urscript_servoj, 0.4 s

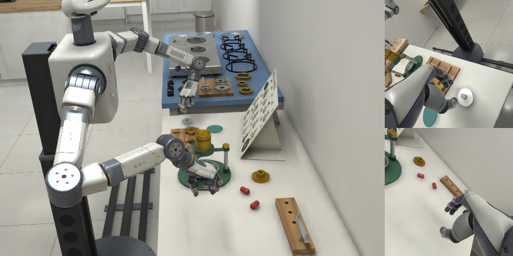R joints -14 65 2 126 51 -59 20, 436 -344 174, 0 -1 -100, 97 24 0, 38, tips 15 20 124, 23 73 126, 6 73 125, -10 40 66, -22 40 59. L joints 57 71 -84 70 120 -85 -131, 395 486 85, 0 0 -100, 50 87 0, 32, tips 15 -23 124, 24 -70 126, 6 -70 125, -10 -40 66, -21 -39 60. Torso joints 738. Base. Camera 390 -1559 1047, 1 89 -47, 100 -4 -4
servoj([-0.2447, 1.1338, 0.0406, 2.1965, 0.8826, -1.0295, 0.3523]) # right
rq_move(153) # right
set_thumb([0.015, 0.020, 0.124]) # right
set_index([0.023, 0.073, 0.126]) # right
set_middle([0.006, 0.073, 0.125]) # right
set_ring([-0.010, 0.040, 0.066]) # right
set_little([-0.022, 0.040, 0.059]) # right
servoj([0.9898, 1.2447, -1.4714, 1.2181, 2.0978, -1.4749, -2.2891]) # left
rq_move(170) # left
set_thumb([0.015, -0.023, 0.124]) # left
set_index([0.024, -0.070, 0.126]) # left
set_middle([0.006, -0.070, 0.125]) # left
set_ring([-0.010, -0.040, 0.066]) # left
set_little([-0.021, -0.039, 0.060]) # left
set_torso([0.738])
set_base([0.000, 0.000, 0.0000])

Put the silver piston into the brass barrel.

servoj([-0.2473, 1.1341, 0.0425, 2.1979, 0.8820, -1.0293, 0.3528]) # right
set_little([-0.021, 0.039, 0.059]) # right
servoj([0.9360, 1.1907, -1.4722, 1.1143, 2.0965, -1.4495, -2.3596]) # left
set_index([0.024, -0.071, 0.126]) # left
set_ring([-0.011, -0.040, 0.066]) # left
set_little([-0.021, -0.040, 0.059]) # left
set_base([0.000, 0.000, -0.0003])
